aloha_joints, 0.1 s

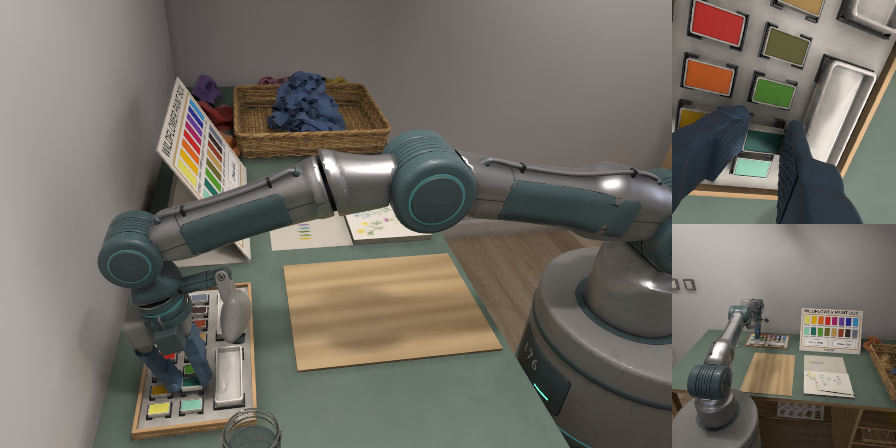R joints 0 71 36 0 85 -90, 746 1 39, -22 1 -97, -97 0 22, 28. Torso joints 161. Base. Camera 654 554 671, -16 -82 -55, -98 17 4
[0.002, 1.246, 0.629, 0.008, 1.486, -1.573, 0.31, 0.161, 0.000, 0.000, 0.000]

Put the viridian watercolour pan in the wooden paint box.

[0.004, 1.249, 0.633, 0.007, 1.480, -1.576, 0.28, 0.161, 0.000, 0.000, 0.000]
